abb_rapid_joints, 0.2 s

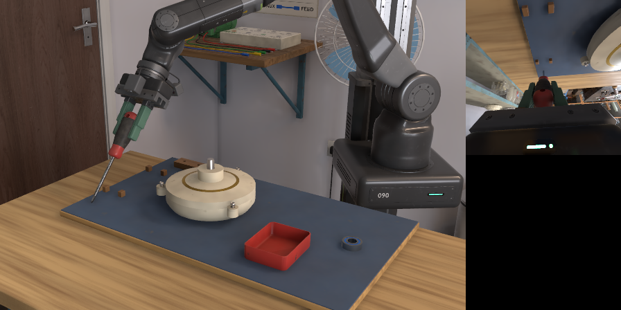R joints 75 44 64 33 45 -56, 265 -663 134, 49 -38 -78, 61 79 0, 32. Torso joints 430. Camera 1434 -517 529, -93 6 -36, 6 100 1
MoveAbsJ [75.2,44.4,63.7,32.6,44.5,-55.8], vmax, fine, tool0;
g_MoveTo 31.9;
Set_torso [430.0];

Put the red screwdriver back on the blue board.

MoveAbsJ [76.4,44.6,67.1,34.2,42.7,-59.3], vmax, fine, tool0;
g_MoveTo 27.5;
